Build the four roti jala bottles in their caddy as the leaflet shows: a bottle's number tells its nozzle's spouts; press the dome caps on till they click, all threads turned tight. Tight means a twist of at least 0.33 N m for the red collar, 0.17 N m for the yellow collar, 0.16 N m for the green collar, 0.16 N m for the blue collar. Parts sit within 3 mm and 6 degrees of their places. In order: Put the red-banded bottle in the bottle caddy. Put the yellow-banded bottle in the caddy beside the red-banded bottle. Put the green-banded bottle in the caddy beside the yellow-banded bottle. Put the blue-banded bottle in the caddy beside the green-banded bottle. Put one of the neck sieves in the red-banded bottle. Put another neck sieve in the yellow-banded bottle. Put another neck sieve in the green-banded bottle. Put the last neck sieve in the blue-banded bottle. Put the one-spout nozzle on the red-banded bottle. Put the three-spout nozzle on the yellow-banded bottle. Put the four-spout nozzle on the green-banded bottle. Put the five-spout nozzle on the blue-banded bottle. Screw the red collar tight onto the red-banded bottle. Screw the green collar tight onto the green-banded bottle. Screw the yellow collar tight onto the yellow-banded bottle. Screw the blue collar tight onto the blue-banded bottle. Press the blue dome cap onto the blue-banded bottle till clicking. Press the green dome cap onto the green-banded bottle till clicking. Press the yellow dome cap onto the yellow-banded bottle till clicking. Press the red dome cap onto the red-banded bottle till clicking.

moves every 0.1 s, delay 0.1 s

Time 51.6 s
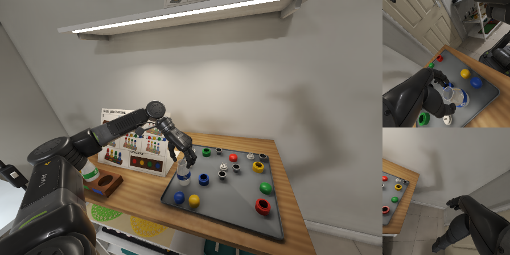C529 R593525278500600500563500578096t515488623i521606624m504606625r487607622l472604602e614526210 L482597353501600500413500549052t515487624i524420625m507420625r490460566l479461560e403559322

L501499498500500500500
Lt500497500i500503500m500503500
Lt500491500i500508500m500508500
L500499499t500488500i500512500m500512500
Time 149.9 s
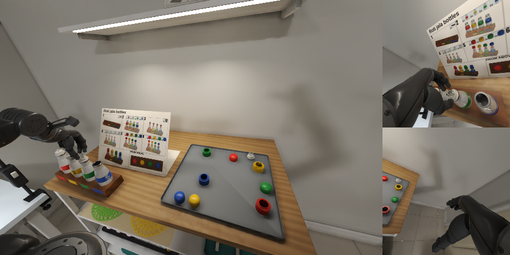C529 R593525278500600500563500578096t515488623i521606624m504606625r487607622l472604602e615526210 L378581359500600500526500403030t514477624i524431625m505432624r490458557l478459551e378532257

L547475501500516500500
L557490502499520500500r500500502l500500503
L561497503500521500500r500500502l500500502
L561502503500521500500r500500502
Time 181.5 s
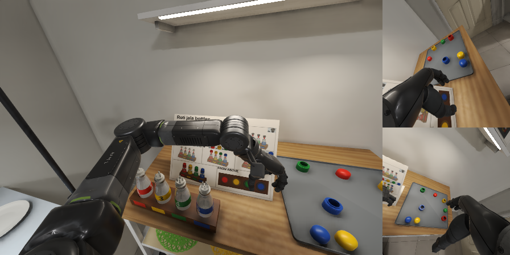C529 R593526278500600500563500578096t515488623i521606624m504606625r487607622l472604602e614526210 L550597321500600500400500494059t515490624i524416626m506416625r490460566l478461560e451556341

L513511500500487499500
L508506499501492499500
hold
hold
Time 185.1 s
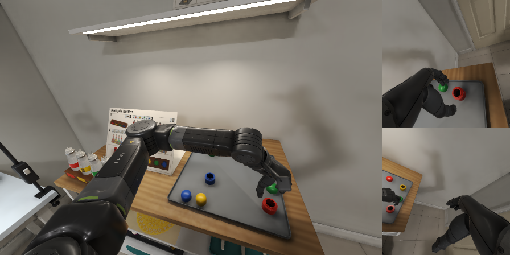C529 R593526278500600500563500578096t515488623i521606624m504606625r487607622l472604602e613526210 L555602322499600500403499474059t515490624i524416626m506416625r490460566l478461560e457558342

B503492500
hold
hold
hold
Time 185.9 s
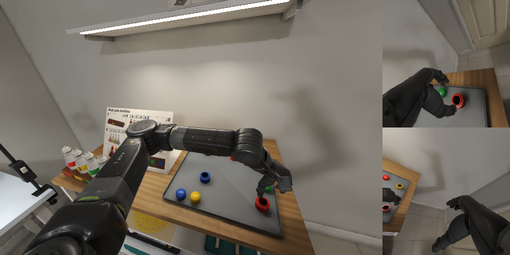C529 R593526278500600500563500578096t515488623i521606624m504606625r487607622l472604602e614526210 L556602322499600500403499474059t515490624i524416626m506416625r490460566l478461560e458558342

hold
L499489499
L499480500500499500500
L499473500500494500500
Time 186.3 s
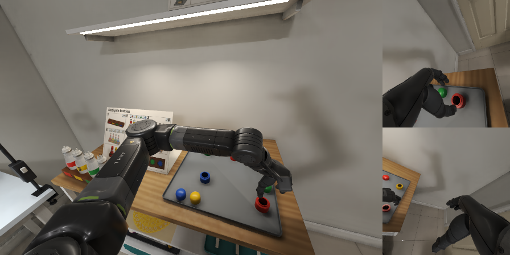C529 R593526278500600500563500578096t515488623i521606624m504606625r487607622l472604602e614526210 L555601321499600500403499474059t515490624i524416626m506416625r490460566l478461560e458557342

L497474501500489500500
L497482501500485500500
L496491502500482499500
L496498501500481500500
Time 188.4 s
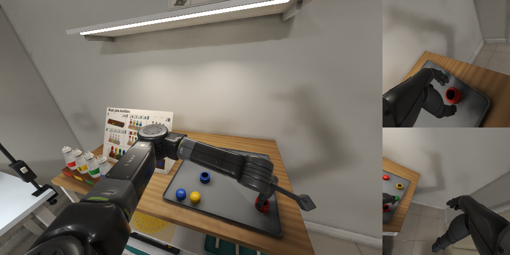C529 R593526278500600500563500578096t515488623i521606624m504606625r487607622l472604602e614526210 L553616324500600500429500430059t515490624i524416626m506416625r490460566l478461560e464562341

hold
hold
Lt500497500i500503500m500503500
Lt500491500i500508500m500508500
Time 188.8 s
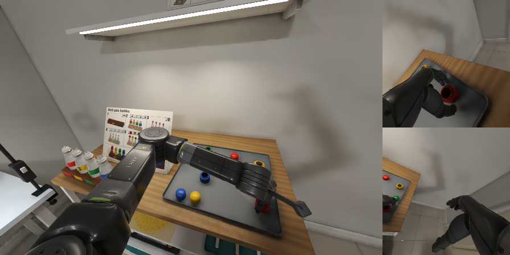C529 R593526278500600500563500578096t515488623i521606624m504606625r487607622l472604602e614526210 L553620324500600500429500430059t515490624i524416626m506416625r490460566l478461560e464564341

Lt500488500i500512500m500512500
Lt500489500i500512500m500512500
Lt500490500i500511500m500512500
Lt501490498i499504499m500504498r500500499l501500499
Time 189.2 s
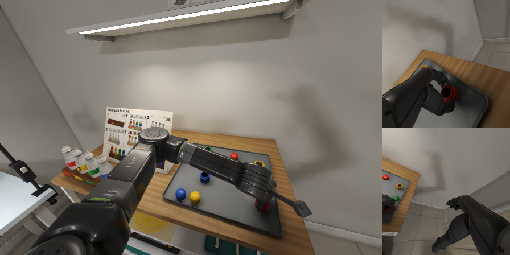C529 R593526278500600500563500578096t515488623i521606624m504606625r487607622l472604602e614526210 L553620324500600500429500430040t515482625i524427626m506426626r490460566l478461560e464564341

Lt502476494i498508497m500507496r500500497l501500497
Lt503465489i498513496m499512494
Lt503469490i498515496m499514495r500500497l501500497
Lt503468489i498519495m499518494r500500497
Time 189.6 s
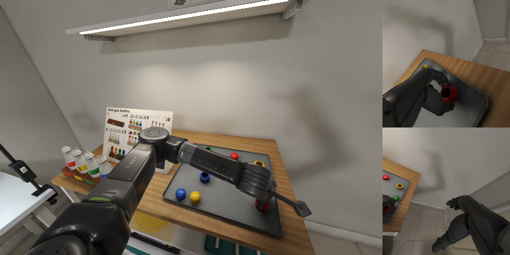C529 R593526278500600500563500578096t515488623i521606624m504606625r487607622l472604602e614526210 L553620324500600500429500430038t515479624i524427625m506426625r490460563l479461557e464564341

Lt503468490l500500498
Lr500500497l500500498
hold
Lm500516495r500499497l500499498
L500493499
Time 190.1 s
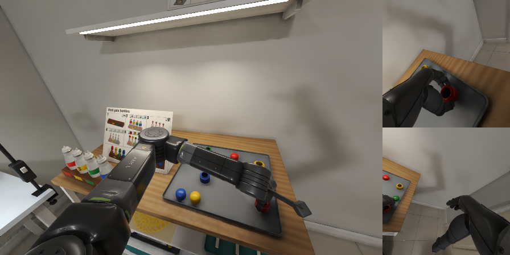C529 R593526278500600500563500578096t515488623i521606624m504606625r487607622l472604602e614526210 L553620324500600500429500430037t515480624i524428625m505427625r491460559l479461554e464564341

L499482500
L496467502500499500500r499499499l500499499
L489455506500498500500
L478454513500495500500e478475501
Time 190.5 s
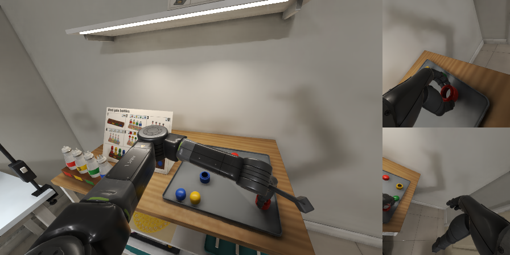C529 R593526278500600500563500578096t515488623i521606624m504606625r487607622l472604602e614526210 L553615324500600500429500429037t515480624i524428625m505427625r490459557l479460552e463562341

L465461521500491500500r500499499l500499499e465479501
L454472527500488500500e455486499
L449481530500487500500e449493497
L447484531500487500500
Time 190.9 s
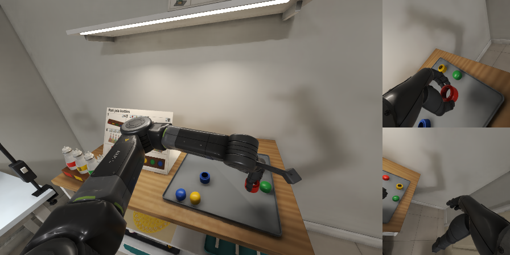C529 R593526278500600500563500578096t515488623i521606624m504606625r487607622l472604602e614526210 L542600331501600500437500423037t515480624i524428625m505427625r490458556l478458551e452555342

L447486530500487501500
L446485528500486501500
L446485527500486501500
L445486525500486500500
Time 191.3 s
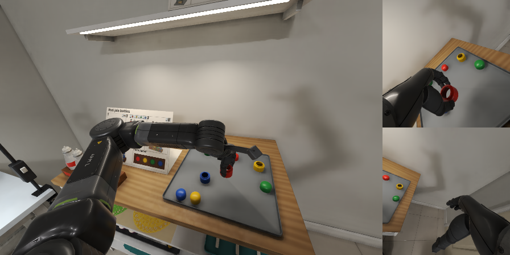C529 R593526278500600500563500578096t515488623i521606624m504606625r487607622l472604602e614526210 L522595342501600500451500413037t515480624i524428625m505427625r490458556l478458551e432554338

L445487525500486500500
L444487524500486501500
L444487522500486501500
L443487521500486501500
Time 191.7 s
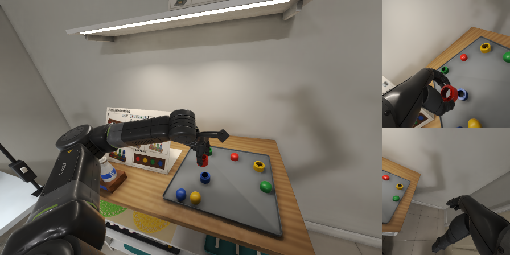C529 R593526279500600500563500578096t515488623i521606624m504606625r487607622l472604602e615526210 L501590352501600500468500405037t515480624i524428625m505427625r490458556l478458551e414555330

L443487520500486500500
L443487519500486500500
L442488517501486501500
L442488516500486501500
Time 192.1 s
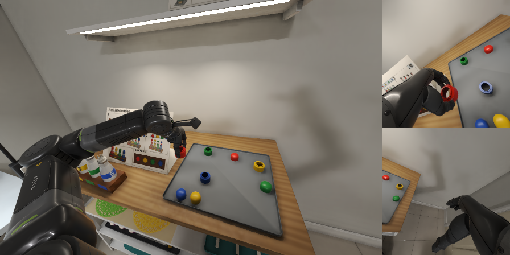C529 R593526279500600500563500578096t515488623i521606624m504606625r487607622l472604602e615526210 L479585360501600500486500401037t515480624i524428625m505427625r490458556l478458551e400557320

L441488515500486501500
L442489514500486500500e477508473
L441489513501486500500e479510475
L441490511500486500500e483511476
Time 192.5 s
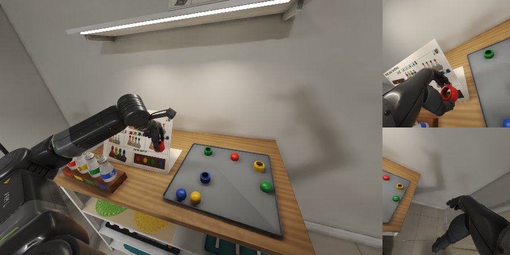C529 R593526279500600500563500578096t515488623i521606624m504606625r487607622l472604602e615526210 L456581366501600500505500400037t515480624i524428625m505427625r490458556l478458551e390558309

L440489510500486501500
L440491509500486501500
L439490509501486501500
L440490508500486500500
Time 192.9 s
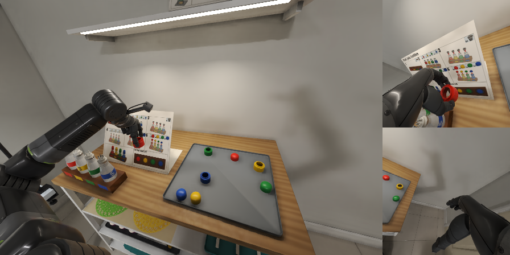C529 R593526279500600500563500578096t515488623i521606624m504606625r487607622l472604602e615526210 L433578371500600500523500403037t515480624i524428625m505427625r490458556l478458551e384562300

L440490507500486501500
L439491506500486501500e494505487
L439491506501486501500e496504490
L440491506501486500500e497504493
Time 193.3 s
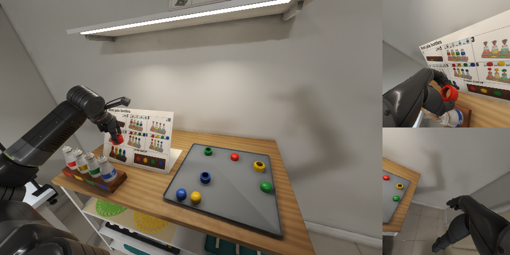C529 R593526279500600500563500578096t515488623i521606624m504606625r487607622l472604602e615526210 L410575374500600500540500409037t515480624i524428625m505427625r490458556l478458551e381564293

L440490506500486501500
L440491506500486501500
L441491507500486501500
L441491507501486500500
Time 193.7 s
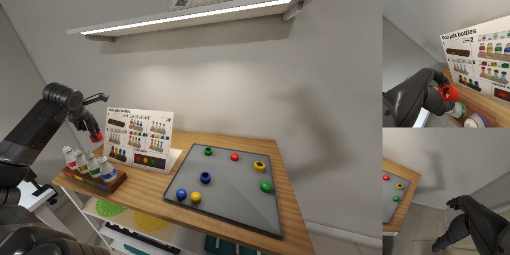C529 R593526279500600500563500578096t515488623i521606624m504606625r487607622l472604602e615526210 L386572376500600500556499417037t515480624i524428625m505427625r490458556l478458551e381564291

L441490507501486501500
L440491507501486501500
L439490507500486501500
L444499507500487501500e510496519
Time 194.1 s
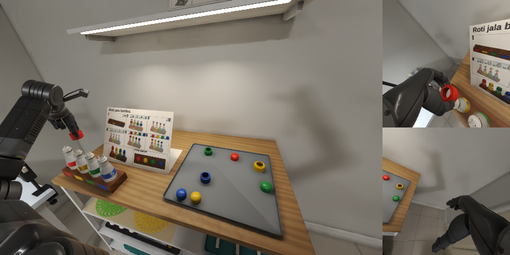C529 R593526278500600500563500578096t515488623i521606624m504606625r487607622l472604602e615526210 L363569378501600500571499429037t515480624i524428625m505427625r490458556l478458551e382562294

L452514506500488501500e507499512
L467525505501492502500
L483527502
L495520500501499501500
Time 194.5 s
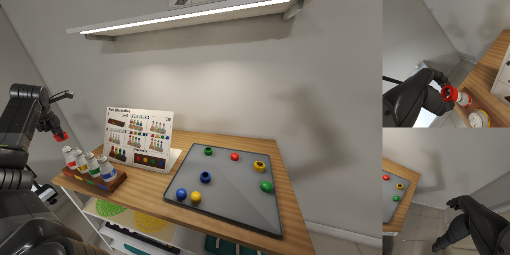C529 R593526278500600500563500578096t515488623i521606624m504606625r487607622l472604602e615526209 L344573380501600500581499441037t515480624i524428625m505427625r490458556l478458551e384560299

L501510499
hold
hold
hold
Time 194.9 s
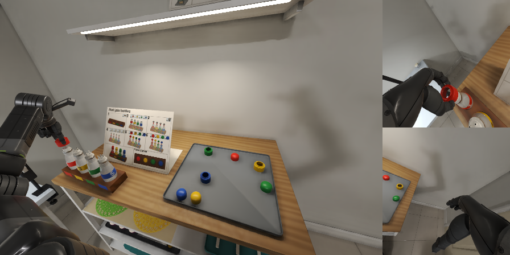C529 R594526278500600500563500578096t515488623i521606624m504606625r487607622l472604602e615526209 L343579380500600500581500442037t515480624i524428625m505427625r490458556l478458551e383562296

hold
L501498500
L502501498502499504500
L504507495506499510500
L507514492510500515500
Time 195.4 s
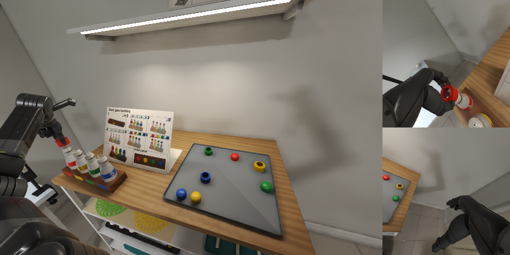C529 R594526278500600500563500578096t515488623i521606624m504606625r487607622l472604602e615526209 L343580380497600502582504442037t515480624i524428625m505427625r490458556l478458551e382562295

L508516492511500515500
L508514495509501511500
L504509498
L500505501502500502500t503467489i496519495m501516494
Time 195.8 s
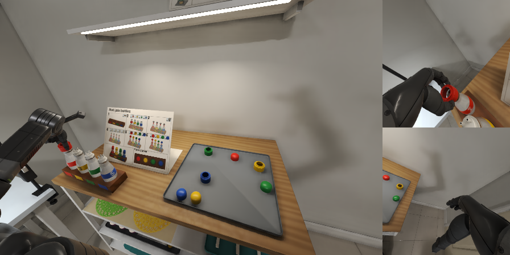C529 R594526278500600500563500578096t515488623i521606624m504606625r487607622l472604602e615526210 L344585379480597514579525444037t515480624i524428625m505427625r490458556l478458551e378566282

L496501503500500500500
L495499504498500498500
L496499504495500494500
L497499503493500490500
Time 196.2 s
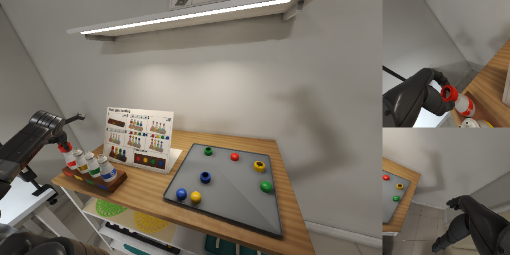C529 R593526278500600500563500578096t515488623i521606624m504606625r487607622l472604602e615526210 L343586380481597513579524444037t515480624i523428625m506427625r490458556l478458551e377566282

L496500503491500487500
L496501503489500486500
L496502504488500485500
L497503504489500486500
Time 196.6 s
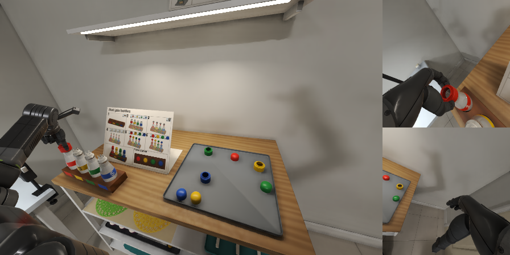C529 R593526278500600500563500578096t515488623i521606624m504606625r487607622l472604602e615526210 L342587380498600501581502442037t515480624i523428625m506427625r490458556l478458551e380563291

L497503503491500487500
L500502500494500491500
L505500497
L507499494500500502500
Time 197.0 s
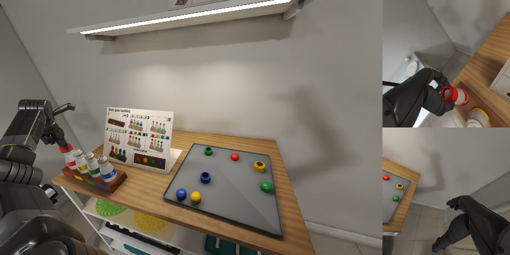C529 R594526278500600500563500578096t515488623i521606624m504606625r487607622l472604602e615526209 L341589381514599490580483443037t515480624i523428625m506427625r490458556l478458551e386559303

L506499494504500507500
L504500496506500509500
L503502497508500510500e488512475
L502503499506500508500
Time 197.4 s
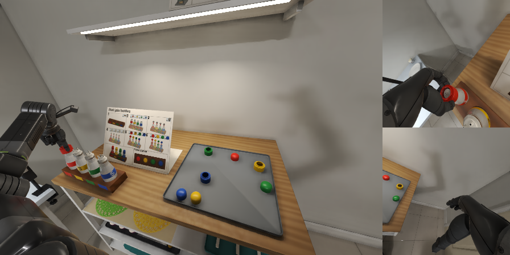C529 R594526278500600500563500578096t515488623i521606624m504606625r487607622l472604602e615526210 L343589380505600495581493442037t515480624i523428625m506427625r490458556l478458551e383561296

L501505500504500504500i499518495m500516495
L500503501
hold
hold
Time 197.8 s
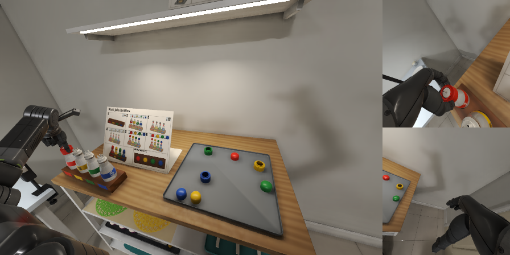C529 R593525278500600500563500578096t515488623i521606624m504606625r487607622l472604602e615526210 L342590380500600500581500442037t514480624i524428625m507427625r490458556l478458551e380564291

hold
L501504500
L501506500500503500500
L501507500499517500500
L501506500499533500500
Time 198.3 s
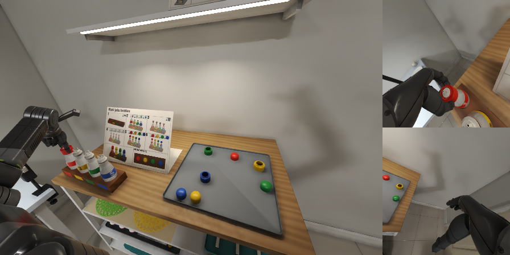C529 R593525278500600500563500578096t515488623i521606624m504606625r487607622l472604602e615526210 L342591380500600501580500440037t514480624i524428625m507427625r490458556l478458551e380564292

L500506500499544500500
L499506499499547500500
L499506500500547500500
L500505500500545500500
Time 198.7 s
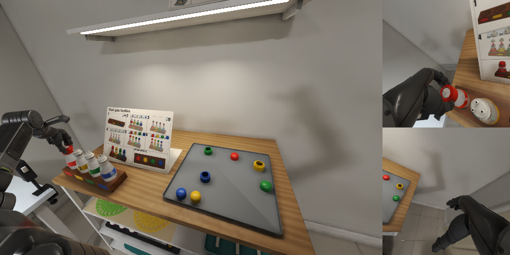C529 R593525278500600500563500578096t515488623i521606624m504606625r487607622l472604602e615526211 L342591380500600500536500407037t514480624i524429625m507427625r490458556l478458551e379565289

L500500501500531500500
L500495501499512500500
L500495500499485500500e497503493
L501495499500464500500e492507482
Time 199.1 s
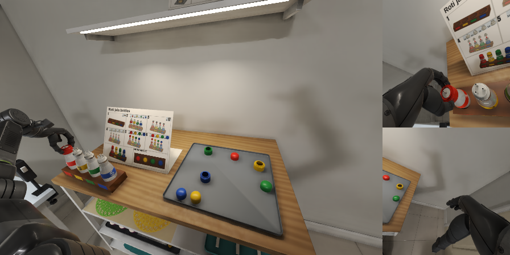C529 R593525278500600500563500578096t515488623i521606624m504606625r487607622l472604602e615526210 L342590380500600499505499400037t514480624i524428625m507427625r490458556l478458551e382563294

L502496498501451500500t505467489e492505481
L503497499501446500500e497498493
L502498500501445500500
L502499502500444500500
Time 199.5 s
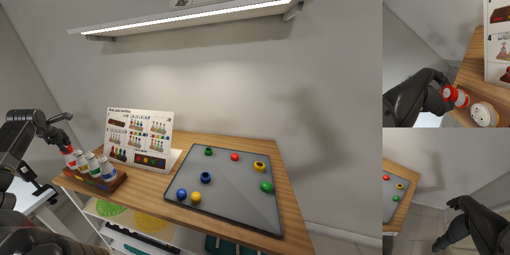C529 R594526278500600500563500578096t515488623i521606624m504606625r487607622l472604602e615526210 L343590380500600500562500422037t515480624i524428625m507427625r490458556l478458551e380565289

L501498502500444500500
L501498501500443500500
L501498500500445501500
L501498500499447500500
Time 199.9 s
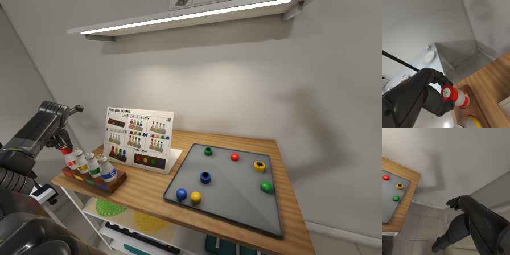C529 R594526278500600500563500578096t515488623i521606624m504606625r487607622l472604602e615526209 L342590380500600500599500483037t515480624i524428625m507427625r490458556l478458551e384561298

L502502499499460500500
L504508499499478500500
L502510498500504500500
L501507498500528499500
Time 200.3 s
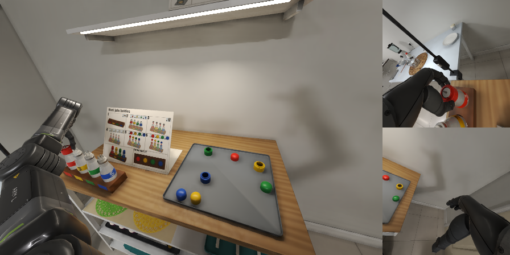C529 R594526278500600500563500578096t515488623i521606624m504606625r487607622l472604602e615526209 L342591380499600500596501527037t514480624i524428625m507427625r490458556l478458551e394558313

L500506499499545499500e467510453
L500506500499554499500e469511451
L501506501499556499500e476514454
L501506500499556498500
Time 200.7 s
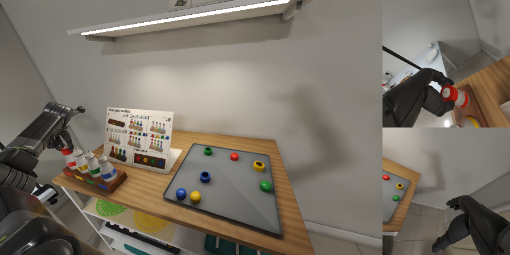C529 R593526279500600500563500578096t515488623i521606624m504606625r487607622l472604602e615526211 L342591380499600500596501471037t515480624i524428625m507427625r490458556l478458551e384560300

L501506500499557499500
L501506501500556499500
L500506500500554499500
L500506501500553499500
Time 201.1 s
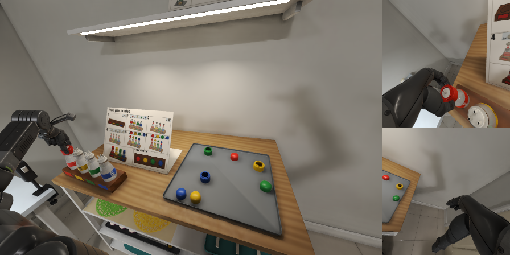C529 R593526279500600500563500578096t515488623i521606624m504606625r487607622l472604602e615526211 L342591380500600500553500415037t515480624i524428625m507428625r490458556l478458551e379563289

L500505501500548500500
R501500502 L501499501501532500500
L500495500500510500500
L500495500500483500500
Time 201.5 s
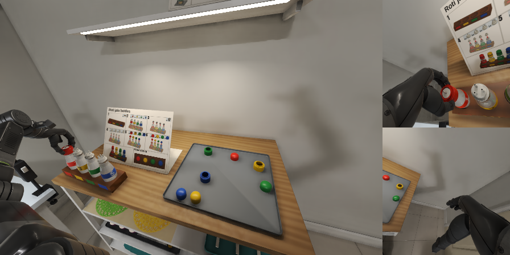C529 R593525279500600500563500578096t515488623i521606624m504606625r487607622l472604602e615526210 L342591380500600500504500400037t515480624i524428625m507428625r490458556l478458551e381563294

L501495500500463500500e493505483
L502496499501451500500
L503497499501447500500
L502498500500445500500
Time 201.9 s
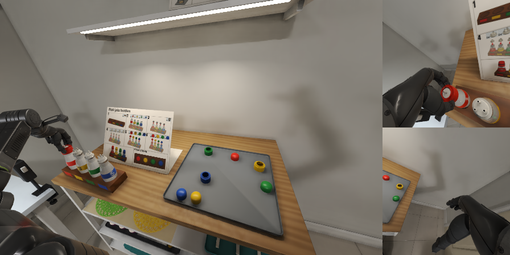C529 R594525278500600500563500578096t515488623i521606624m504606625r487607622l472604602e615526210 L342590380500600500549500413037t515480624i524428625m507428625r490458556l478458551e380564289

L502499501500444500500
L501498502501443500500
L501498501500444500500
L501498500500446500500
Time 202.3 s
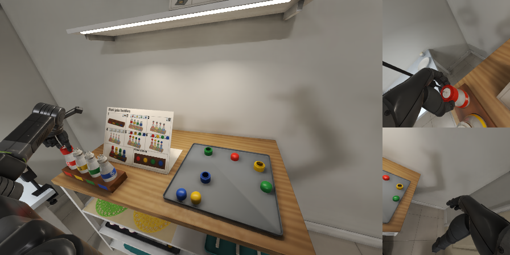C529 R593525278500600500563500578096t515488623i521606624m504606625r487607622l472604602e615526209 L342590380500600500595500468037t515480624i524428625m507428625r490458556l478458551e382560294

L502498500500448500500
L502503499500462500500
L503509499499480500500
L501510498499507500500
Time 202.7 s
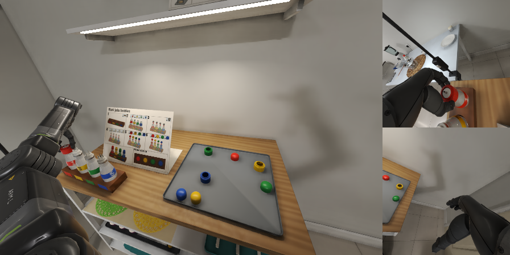C529 R594526278500600500563500578096t515488623i521606624m504606625r487607622l472604602e615526209 L342591380500600501597500526037t515480624i524428625m507428625r490458556l478458551e393557311

L501506499499530499500
L500506499499547499500e465505451
L501506500499554499500e469507451
L502507501500556498500e475509454
